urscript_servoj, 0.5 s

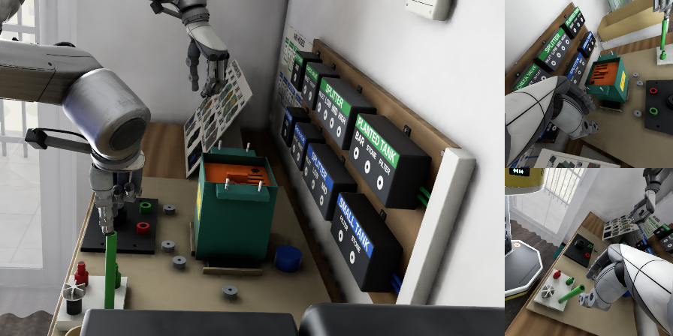R joints 116 95 -110 134 133 -46 -44, 445 -257 216, 0 1 -100, 9 100 1, 20, tips 14 24 134, 17 75 135, 6 47 79, -11 44 71. L joints 131 75 -122 119 116 -37 8, 593 210 299, -4 5 -100, -68 73 6, 22, tips 15 -31 134, 26 -69 135, 7 -70 136, -11 -43 71. Torso joints 656. Base. Camera 516 -941 623, 18 90 -40, 98 -13 14
servoj([2.0258, 1.6625, -1.9250, 2.3464, 2.3189, -0.7967, -0.7663]) # right
rq_move(205) # right
set_thumb([0.014, 0.024, 0.134]) # right
set_index([0.017, 0.075, 0.135]) # right
set_middle([0.006, 0.047, 0.079]) # right
set_ring([-0.011, 0.044, 0.071]) # right
servoj([2.2938, 1.3101, -2.1259, 2.0796, 2.0259, -0.6492, 0.1395]) # left
rq_move(201) # left
set_thumb([0.015, -0.031, 0.134]) # left
set_index([0.026, -0.069, 0.135]) # left
set_middle([0.007, -0.070, 0.136]) # left
set_ring([-0.011, -0.043, 0.071]) # left
set_torso([0.656])
set_base([0.000, 0.000, 0.0000])

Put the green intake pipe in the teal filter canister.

servoj([2.0257, 1.6599, -1.9251, 2.3436, 2.3190, -0.7975, -0.7654]) # right
rq_move(196) # right
set_thumb([0.014, 0.023, 0.134]) # right
set_index([0.017, 0.079, 0.135]) # right
set_middle([0.006, 0.047, 0.080]) # right
set_ring([-0.011, 0.044, 0.072]) # right
servoj([2.3681, 1.4691, -2.1748, 2.1516, 1.8884, -0.7700, 0.3514]) # left
set_thumb([0.016, -0.032, 0.135]) # left
set_ring([-0.011, -0.044, 0.070]) # left
set_base([0.000, 0.000, 0.0001])
